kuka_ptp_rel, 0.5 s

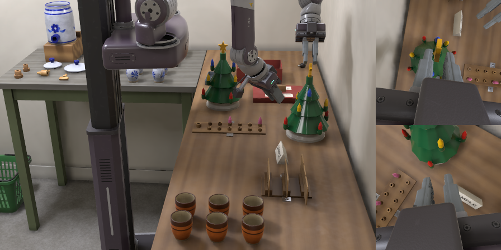R joints 15 18 63 96 -53 -38 3, 429 -175 184, 52 37 -77, 58 -81 0, 20. L joints -11 63 2 67 -130 -57 62, 556 -59 266, -9 -64 -76, -99 14 0, 19. Torso joints 912. Base. Camera 152 -1692 805, 0 91 -42, 100 -1 -3

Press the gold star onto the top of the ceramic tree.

R: PTP_REL {A1 0.02, A2 0.08, A3 -0.07, A4 -0.05, A5 -0.09, A6 0.04, A7 0.09}
L: PTP_REL {A1 8.86, A2 -19.94, A3 9.24, A4 24.91, A5 9.73, A6 9.53, A7 -13.45}
L: GRIP(59.4)
